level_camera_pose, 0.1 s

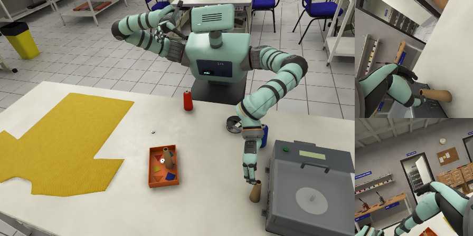R -51 323 774, 52 27 -81, -77 -26 -58, 81, tips 13 -10 103, 18 89 104, 3 90 105. L 167 618 383, 24 95 -22, 36 12 93, 40, tips 12 -13 104, 20 -65 105, 5 -65 105. Camera 1563, -8 68 73, 99 11 0
R487581443552527419423474442081t500500500i500500500m500500500 L542654346524595478536512593040t500500500i500500500m500500500

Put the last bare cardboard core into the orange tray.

R487581444552527419423474442081 L545655342527593477536513593040i500501500
